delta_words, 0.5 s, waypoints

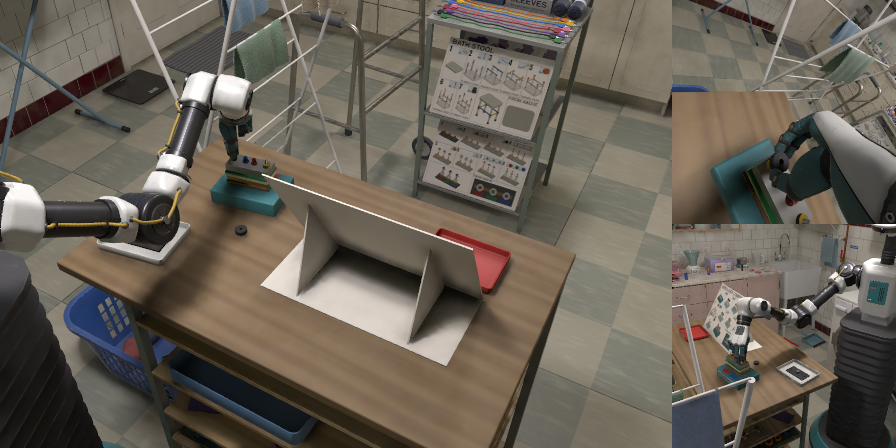R -247 863 1278, 1 100 -1, -21 2 98, 20, tips 16 29 124, 23 64 125, 7 64 124, -10 40 58, -21 39 53. Base. Camera 993, 0 65 76, 100 1 0

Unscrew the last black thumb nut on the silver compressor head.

R up 2 tipaway 1 ccw 20 tipleft 1 open 7t500496500i500504501m500504501r500499500l501500500 B500500500
